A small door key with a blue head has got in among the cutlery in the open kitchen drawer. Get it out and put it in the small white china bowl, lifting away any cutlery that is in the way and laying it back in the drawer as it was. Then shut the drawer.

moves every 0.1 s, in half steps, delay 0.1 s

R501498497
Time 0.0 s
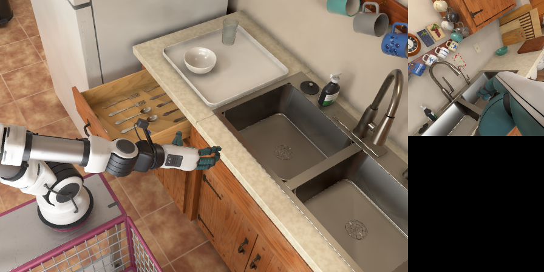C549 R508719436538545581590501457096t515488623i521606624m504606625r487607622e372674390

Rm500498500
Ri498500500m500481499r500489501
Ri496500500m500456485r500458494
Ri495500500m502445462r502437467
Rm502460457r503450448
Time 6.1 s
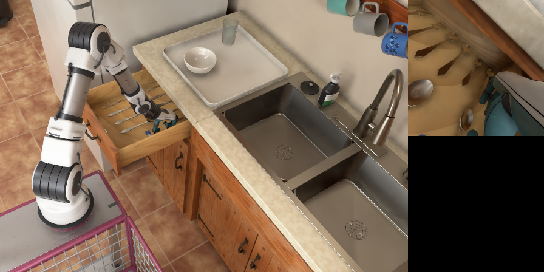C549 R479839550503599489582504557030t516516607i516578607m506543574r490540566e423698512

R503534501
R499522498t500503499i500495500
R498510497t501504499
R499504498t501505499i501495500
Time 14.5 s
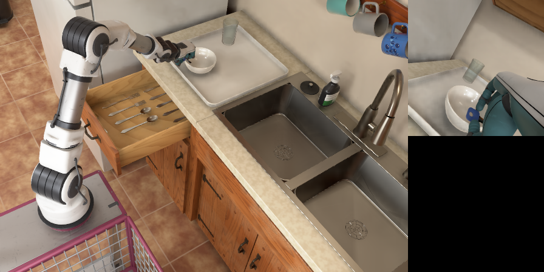C549 R497773589516595528563468571009t518529607i518563608m506545563r490543555e429677486

R573494571499490496500
R559494557499492496500
R540496539502494496500
R518496520
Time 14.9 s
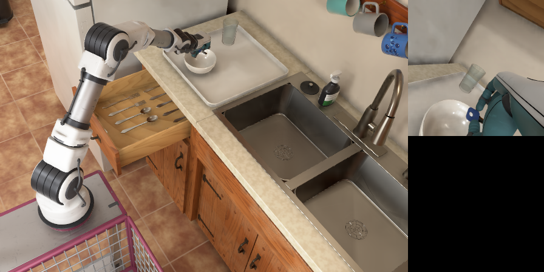C549 R511773603517594528557467575009t518529607i518563608m506545563r490543555e440687495

R508494504
R497496499
R501496497500500500500
hold
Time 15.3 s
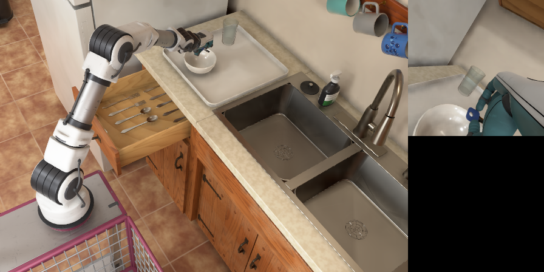C549 R513773605518594529556466575009t518529607i518563608m506545563r490543555e443690496

R498496497
R498498497
R498508501497500502500
R501520502489500505500
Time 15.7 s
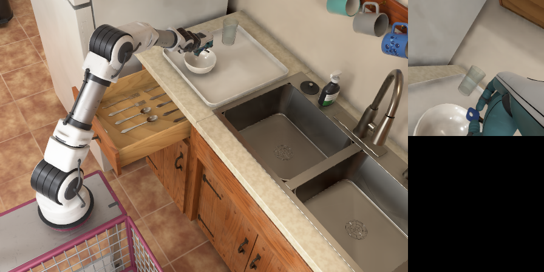C549 R513773605517594529556466575009t518529607i518563608m506545563r490543555e443690496

R499538506482500509500
R502550506481500510500
R502558506482500509500
R501556502487500506500i501493496
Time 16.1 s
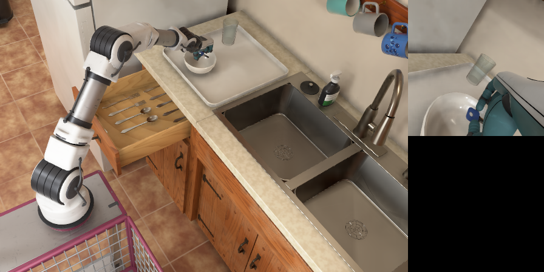C549 R513782606511598517558480579009t518529607i518563608m506545563r490543555e442695503

R499548498
R501540497
R501528497500500500500
R499520498t499503498i501495497
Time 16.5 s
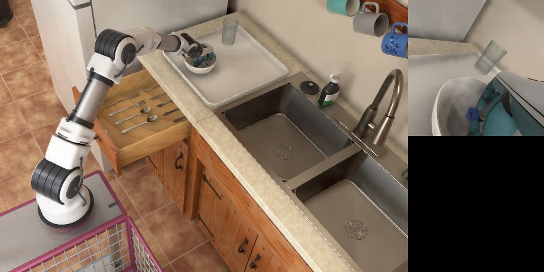C549 R513793606509599513559484579009t518529607i518563608m506545563r490543555e443701507

R499510498t500501499i501498499
Rt500499500i500501500
R501498497t500496501i500503500
Rt500495501i499504500
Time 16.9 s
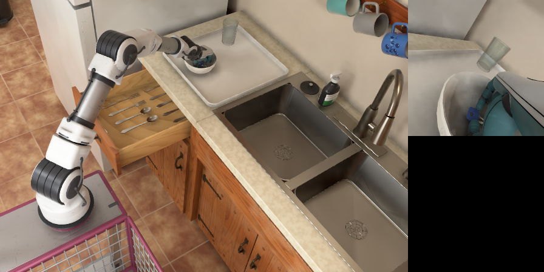C549 R513795607509599513558484580010t518529607i518563608m506545563r490543555e444703508

Rt499498500i499504500m500499504r500499504
R498494497m500499505r500498505
R498492497t500500499i500502500
R499474498
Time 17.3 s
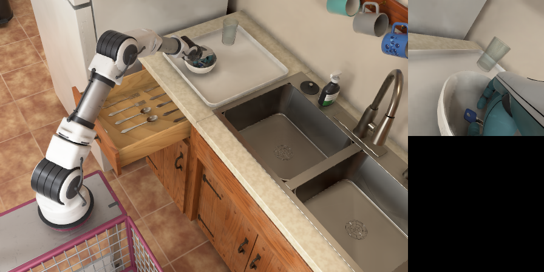C549 R513795606509599513558484580015t517526607i517568608m506544567r490541560e444703508

R501454497m500500503r500500502
R499428496m500500504r500500504
R495412492t499494501i499506500m500500504r500499504
R480414473502500499500t498490502i499510500m500500503r500499503
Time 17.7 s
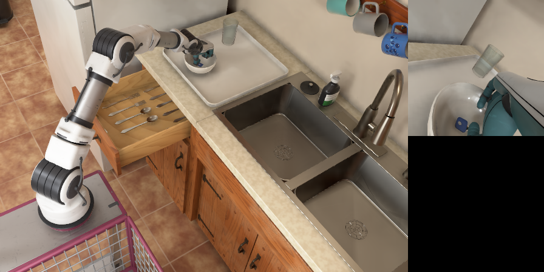C549 R513785606509599513558484580016t517525606i517569608m506543571r490541563e442699507

R461434452503500498500t498491501m500500502r500500502
R443458428506500498500t499495500
R431482414508500497500m500500501r500500501
R427496407508502497500t500500499
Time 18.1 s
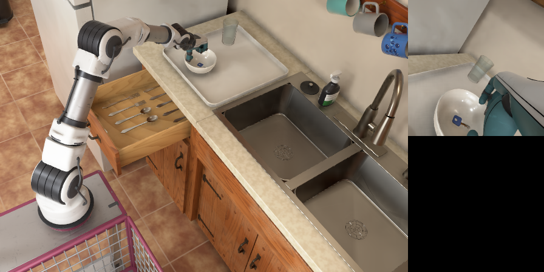C549 R504774596511598516558481579030t516516608i516578608m506543574r490540566e435687497

R424498406506502498500
R427498407506500498500
R426498405506500498500
R427500407507500500500
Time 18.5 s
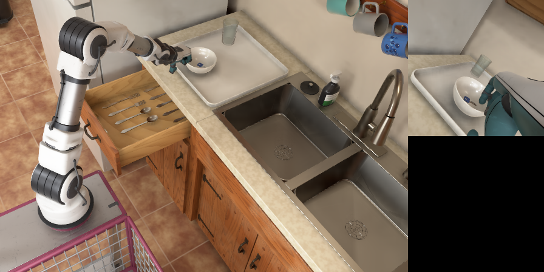C549 R489774577513597522558475577030t516516607i516578608m506543574r490540566e428674481

R425504408504500499500
R433520410502502499500
R434538414
R451560429494502502500e502498492
